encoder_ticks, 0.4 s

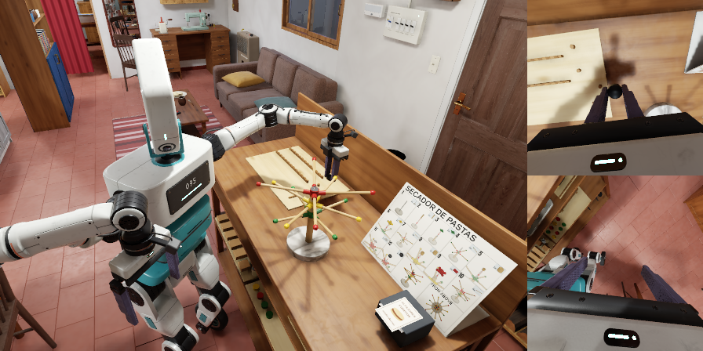R joints 0 116 31 122 -51 99 -137, 295 -327 290, 0 0 -100, 0 -100 0, 128. L joints 118 72 -114 75 97 -95 57, 452 546 157, 0 1 -100, 82 -57 0, 33. Torso joints 378. Base. Camera 737 -622 949, -39 73 -56, 88 47 1
2044,3369,2405,3435,1465,3177,485,128,3392,2871,749,2904,3149,971,2695,33,378,0,0,2048

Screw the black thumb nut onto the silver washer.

2045,3369,2405,3435,1466,3177,485,128,3437,2738,795,2830,3193,874,2927,0,378,0,0,2048
